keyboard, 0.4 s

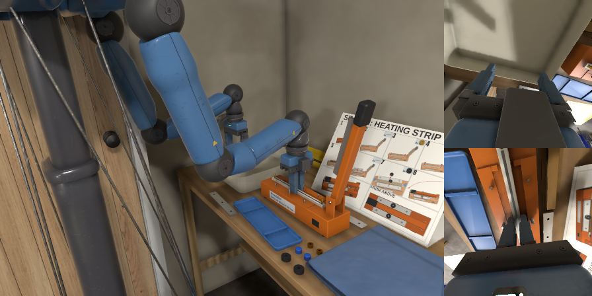R 205 490 922, 0 100 0, 88 0 48, 13. L 24 434 1171, 0 100 0, 53 0 -85, 94. Base. Camera 1347, -3 34 94, 100 8 0

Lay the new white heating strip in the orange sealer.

R> f1 z15
